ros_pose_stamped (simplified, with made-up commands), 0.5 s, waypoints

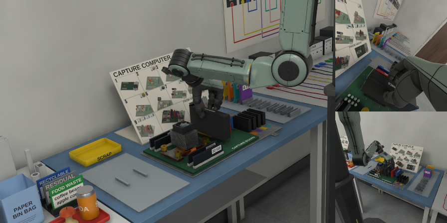R 464 14 922, 12 -5 -99, 0 -100 5, 30, tips 19 31 148, 31 80 150, 9 81 150, -13 52 68. Base. Camera -603 1010 1493, 74 -57 -36, -64 -76 -11
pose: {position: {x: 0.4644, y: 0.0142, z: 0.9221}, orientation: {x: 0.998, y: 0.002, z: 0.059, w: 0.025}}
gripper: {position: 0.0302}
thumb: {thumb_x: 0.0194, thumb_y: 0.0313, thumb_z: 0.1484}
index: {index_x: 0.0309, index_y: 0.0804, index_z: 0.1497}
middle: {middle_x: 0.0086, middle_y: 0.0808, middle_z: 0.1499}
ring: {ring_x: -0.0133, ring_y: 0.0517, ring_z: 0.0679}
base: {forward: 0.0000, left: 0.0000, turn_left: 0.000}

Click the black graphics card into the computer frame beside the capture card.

pose: {position: {x: 0.4633, y: 0.0126, z: 0.9129}, orientation: {x: 0.999, y: -0.001, z: 0.048, w: 0.025}}
gripper: {position: 0.0152}
thumb: {thumb_x: 0.0213, thumb_y: 0.0556, thumb_z: 0.1408}
index: {index_x: 0.0291, index_y: 0.0665, index_z: 0.1457}
middle: {middle_x: 0.0072, middle_y: 0.0688, middle_z: 0.1451}
ring: {ring_x: -0.0133, ring_y: 0.0518, ring_z: 0.0679}
base: {forward: -0.0001, left: 0.0000, turn_left: 0.000}
